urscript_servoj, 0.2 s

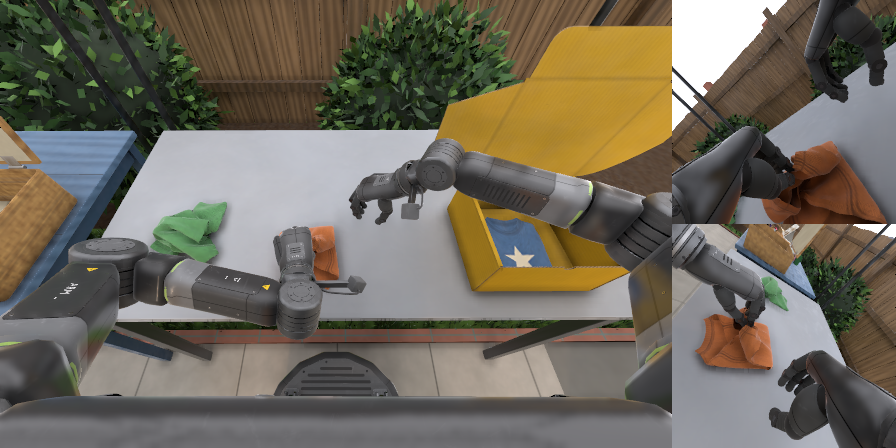R joints 69 43 -83 103 77 -49 -7, 451 -80 113, 0 0 -100, 42 91 0, 32, tips 15 24 124, 21 70 125, 4 70 125, -13 70 122, -27 72 109. L joints 53 27 -102 124 -17 -108 103, 385 77 84, 46 9 -88, -87 -16 -47, 0, tips 15 -39 125, 21 -52 126, 2 -50 125, -12 -47 122, -28 -49 109. Torso joints 331. Base. Head 0 54. Camera 73 -1 631, 57 0 -82, 0 -100 0
servoj([1.2010, 0.7465, -1.4482, 1.7927, 1.3431, -0.8499, -0.1267]) # right
rq_move(171) # right
set_thumb([0.015, 0.024, 0.124]) # right
set_index([0.021, 0.070, 0.125]) # right
set_middle([0.004, 0.070, 0.125]) # right
set_ring([-0.013, 0.070, 0.122]) # right
set_little([-0.027, 0.072, 0.109]) # right
servoj([0.9166, 0.4775, -1.7807, 2.1567, -0.3010, -1.8864, 1.7947]) # left
rq_move(255) # left
set_thumb([0.015, -0.039, 0.125]) # left
set_index([0.021, -0.052, 0.126]) # left
set_middle([0.002, -0.050, 0.125]) # left
set_ring([-0.012, -0.047, 0.122]) # left
set_little([-0.028, -0.049, 0.109]) # left
set_torso([0.331])
set_base([0.000, 0.000, 0.0000])
set_head([0.0015, 0.9494])

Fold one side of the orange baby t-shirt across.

set_thumb([0.015, 0.023, 0.124]) # right
set_index([0.020, 0.071, 0.125]) # right
set_middle([0.004, 0.071, 0.125]) # right
set_little([-0.028, 0.072, 0.109]) # right
servoj([0.8988, 0.4602, -1.8384, 2.1334, -0.3560, -1.9050, 1.8372]) # left
set_thumb([0.020, -0.075, 0.107]) # left
set_index([0.019, -0.031, 0.117]) # left
set_middle([0.004, -0.041, 0.120]) # left
set_ring([-0.012, -0.048, 0.122]) # left
set_base([0.000, 0.000, 0.0002])
set_head([0.0019, 0.9476])
